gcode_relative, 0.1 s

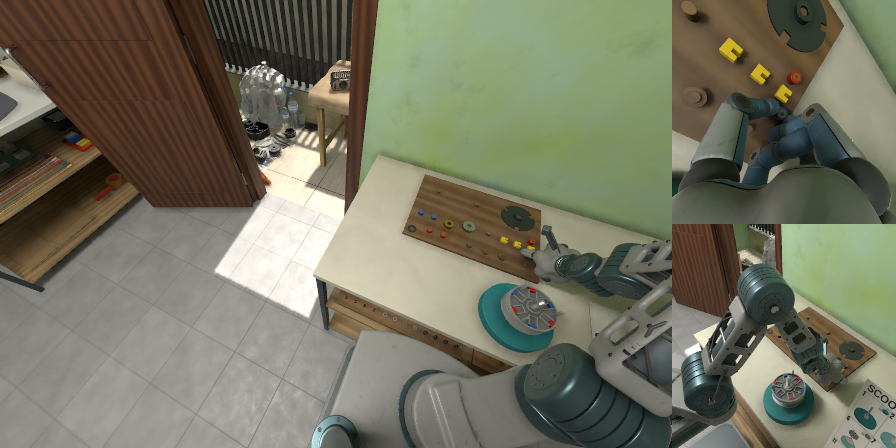R 585 -226 831, 61 -5 -79, -8 -100 0, 13, tips 0 -21 158, -15 0 130, 0 11 158, 23 0 97. Base. Camera 5 192 1543, 51 23 -83, 41 -91 0

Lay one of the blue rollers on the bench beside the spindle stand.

G91 G1 X0.0 Y0.0 Z4.0 A0.0 B0.0 C0.0 S0.2
